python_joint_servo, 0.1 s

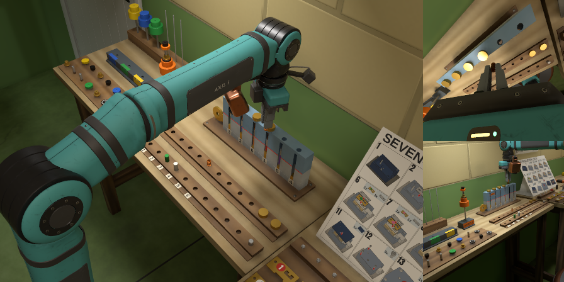R joints 9 0 92 1 88 -151, 654 -90 172, 0 1 -100, -62 -79 -1, 10. Camera -64 -468 885, 57 44 -70, 60 -80 -1
arm.servo_j([0.155, 0.005, 1.605, 0.013, 1.534, -2.633])
arm.gripper.move(0.010)

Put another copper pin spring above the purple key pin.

arm.servo_j([0.211, 0.041, 1.576, 0.001, 1.523, -2.688])
arm.gripper.move(0.008)
